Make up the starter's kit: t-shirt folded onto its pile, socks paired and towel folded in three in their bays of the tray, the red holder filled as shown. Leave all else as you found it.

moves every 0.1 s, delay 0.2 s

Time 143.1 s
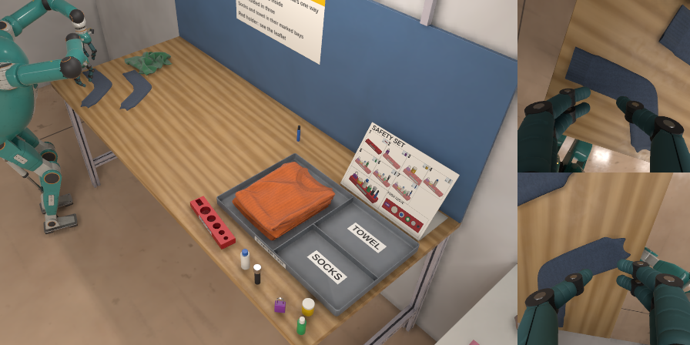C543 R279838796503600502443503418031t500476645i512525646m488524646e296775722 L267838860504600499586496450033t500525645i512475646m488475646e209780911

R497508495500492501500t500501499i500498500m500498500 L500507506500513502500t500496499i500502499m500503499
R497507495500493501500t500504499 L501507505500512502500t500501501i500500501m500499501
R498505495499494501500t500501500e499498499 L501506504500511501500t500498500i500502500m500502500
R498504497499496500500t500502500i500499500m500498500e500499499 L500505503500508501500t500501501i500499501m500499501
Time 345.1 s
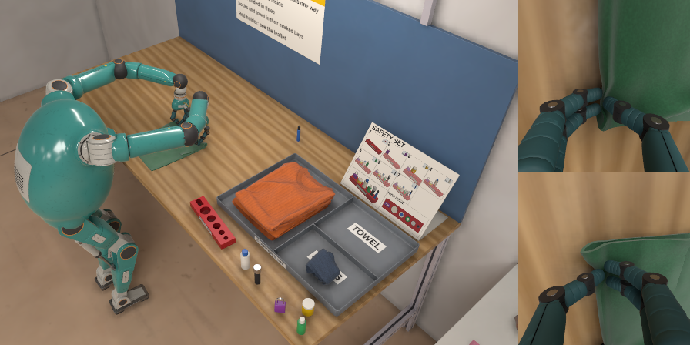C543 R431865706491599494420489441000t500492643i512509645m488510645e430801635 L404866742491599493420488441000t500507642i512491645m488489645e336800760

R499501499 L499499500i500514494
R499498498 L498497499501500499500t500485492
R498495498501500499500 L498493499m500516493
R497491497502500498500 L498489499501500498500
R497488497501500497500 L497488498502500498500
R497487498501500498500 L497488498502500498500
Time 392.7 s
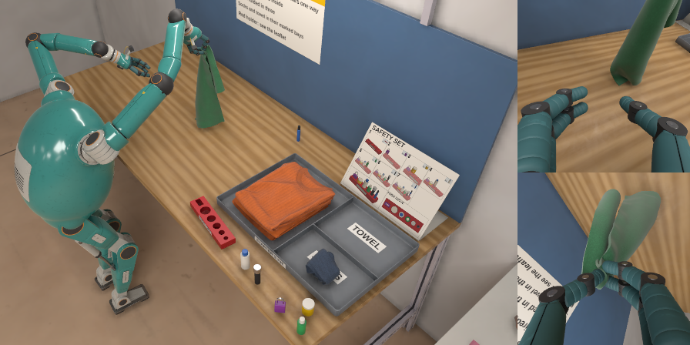C543 R440761739533583544413545481000t500493642i512506644m488507645e409751650 L368805764578560516522497402041t500530645i512471647m488472647e247766764

R502494497496489493500t500516492i500488495 L499497501
R502495497496490493500 L499496501499501499500
R502496497496490493500 L499496501
R501497498496489493500m500488494 L499497501500501500500
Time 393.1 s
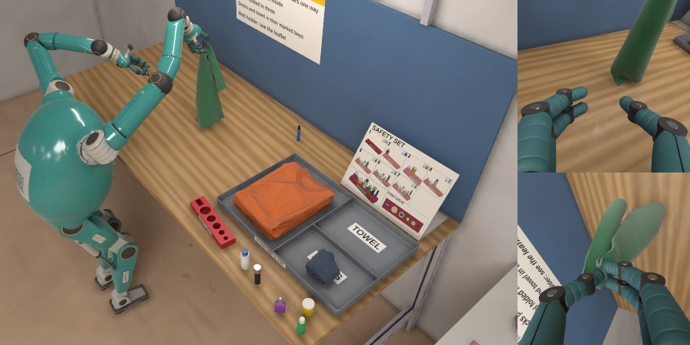C543 R440759738535583544421551466000t500493643i512507645m488507645e409750649 L367804764579560514520497402041t500530645i512471647m488472647e246766763

R501498498496489493500t500516491i500487494 L499497501500502500500
R502498498495490493500 L498496501
R502497498495490493500 L498496501
R501497498495489494500 L499497501499501499500
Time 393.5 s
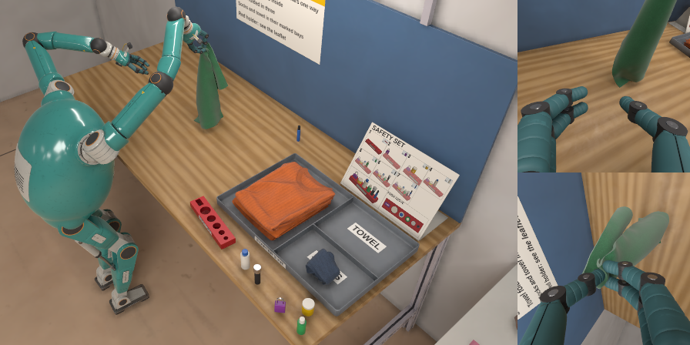C543 R441758737536582545434556450000t500493643i512507645m488507645e410749648 L367802765579560512518496402041t500530645i512471647m488472647e245765762

R501498498495489494500 L499497501499502499500
R501498498495490493500 L498497501
R501498498495490493500 L498496501500501500500
R501498498495490493500 L499496501500501500500
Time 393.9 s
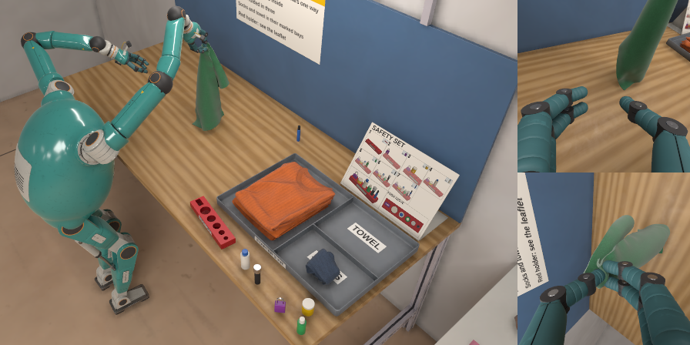C543 R442757736537582544449557436000t500494643i512507645m488507645e409748647 L366801765580559510516495401041t500530645i512471647m488472647e244764761

R501498498496490494500 L499497501500501500500
R501498498496489494500 L499497501500502499500
R501498497495489493500 L499496501
R500498498495490493500 L499496501499501500500
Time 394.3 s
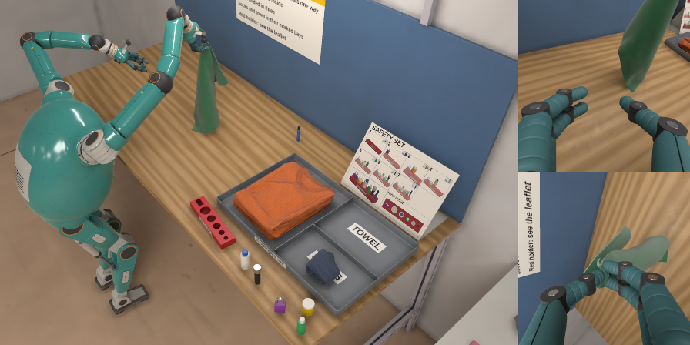C543 R442756735538581544465557425000t500494643i512507645m488507645e409748647 L365799766580559509515495401041t500530645i512471647m488472647e243764760

R500498498495490493500 L498497501499501500500
R501498498495490493500 L498497501
R501498498495489494500 L499496501500501499500
R500499498495489494500 L499496501500502499500
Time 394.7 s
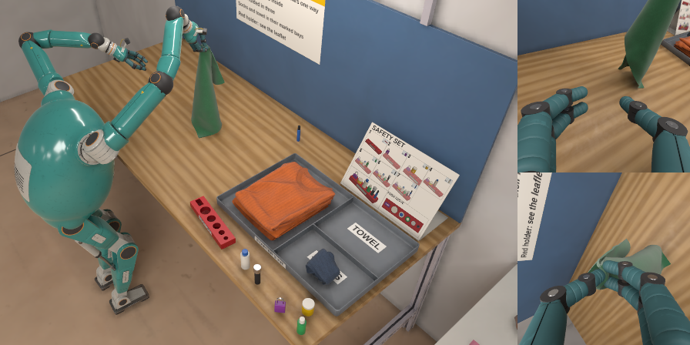C543 R443755734540581544484553417000t500494643i512507645m488506645e410747645 L365798766581559507513494401041t500530645i512471647m488472647e243764759

R500499498495490493500 L499497501
R501499499495490493500 L498497501499501500500
R500499499495490494500 L498497501
R500499498495490494500 L499497501500501500500
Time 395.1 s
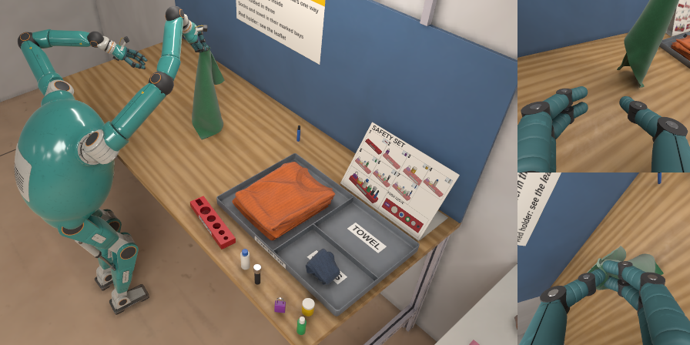C543 R443755733541580544503547412000t500494643i512507645m488506645e411747644 L364796766581558505511494401041t500530645i512471647m488472647e242763759

R500499498495489493500 L499496501500502500500
R500499499496489493500 L499496501
R500500499496490494500 L499497501500501499500
R500500499496492495500 L499497501
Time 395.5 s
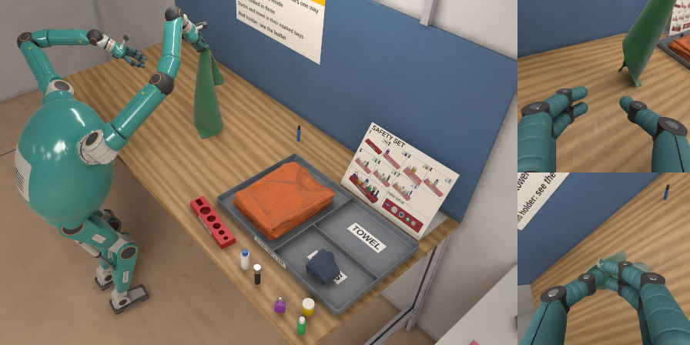C543 R443754733542579544521538410000t500494643i512507645m488506644e411747643 L364794767581558503509493401041t500530645i512471647m488472647e241763758

R500500499497494496500 L499498501499501500500
R500499500498496497500 L499499500
R500500500
R499500500499499500500
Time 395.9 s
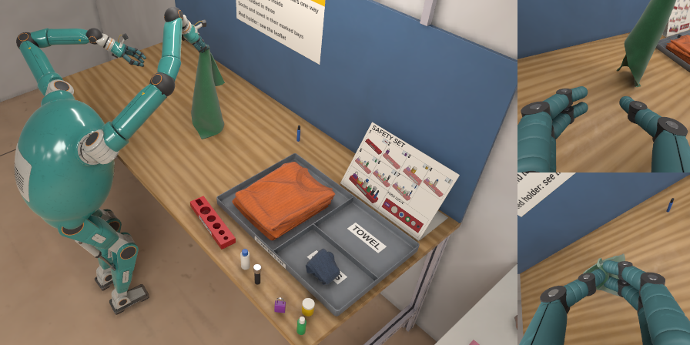C543 R443754732543579545534532411000t500494643i512507645m488506644e412747642 L363793767582557502507493401041t500530645i512471647m488472647e241763758

hold
hold
hold
hold
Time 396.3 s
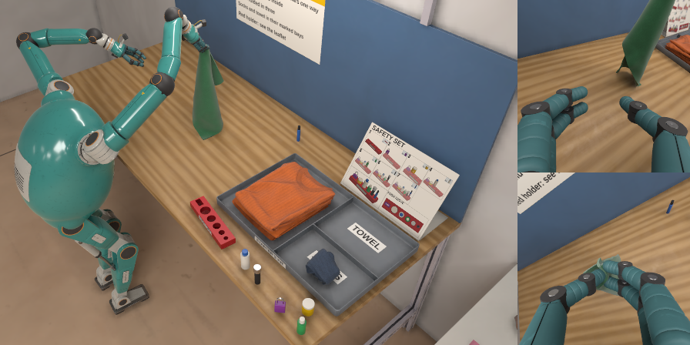C543 R443754732542579544535530412000t500494643i512507645m488506644e412747643 L363793767582557502507493401041t500530645i512471647m488472647e241763758

hold
hold
hold
hold
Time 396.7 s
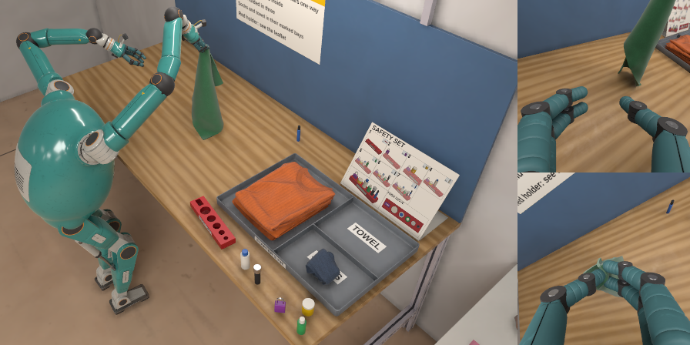C543 R443754732542579544535531412000t500494643i512507645m488506644e412747643 L363793767582557502507493401041t500530645i512471647m488472647e241763758

hold
hold
hold
hold
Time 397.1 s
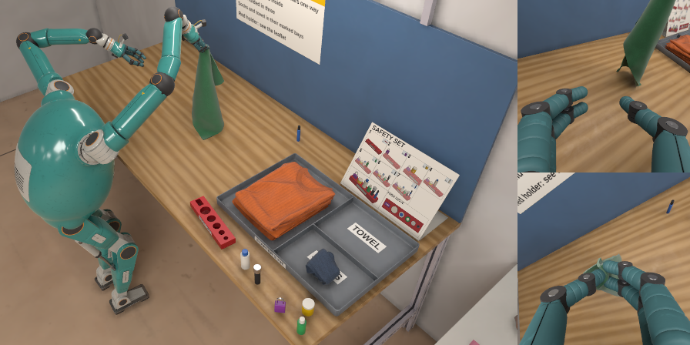C543 R443754732542579544535531412000t500494643i512507645m488506644e412747643 L363793767582557502507493401041t500530645i512471647m488472647e241763758

hold
hold
hold
hold
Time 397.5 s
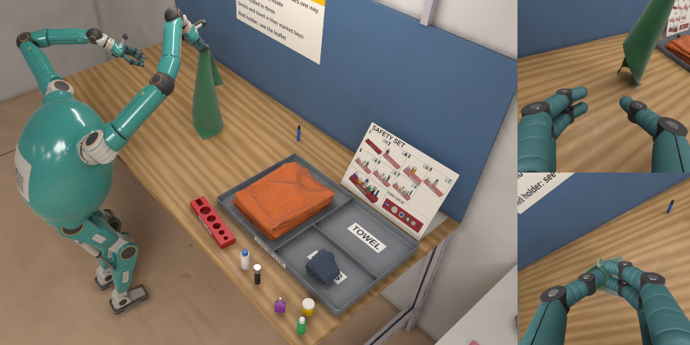C543 R443754732542579544535531412000t500494643i512507645m488506644e412747643 L363793767582557502507493401041t500530645i512471647m488472647e241763758

hold
hold
hold
hold
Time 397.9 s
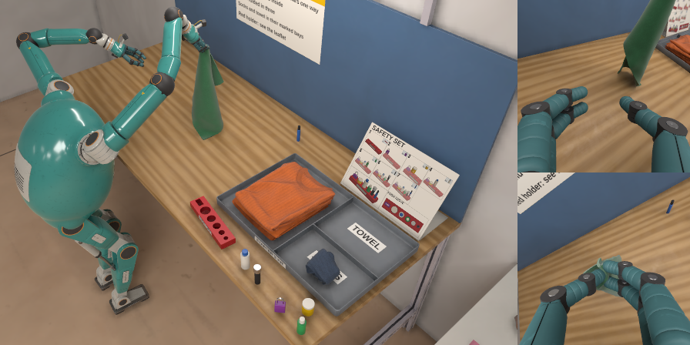C543 R443754732542579544535531412000t500494643i512507645m488506644e412747643 L363793767582557502507493401041t500530645i512471647m488472647e241763758

hold
hold
hold
hold
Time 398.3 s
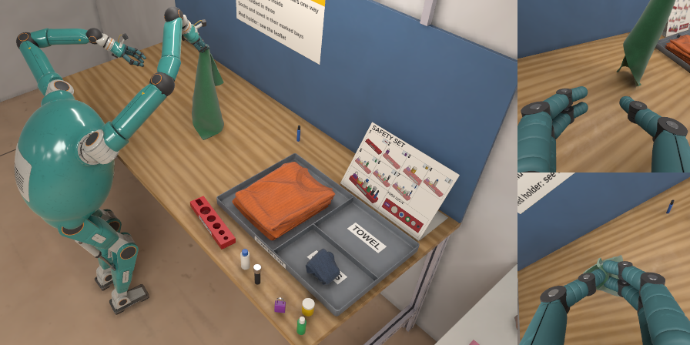C543 R443754732542579544535531412000t500494643i512507645m488506644e412747643 L363793767582557502507493401041t500530645i512471647m488472647e241763758

hold
hold
hold
hold
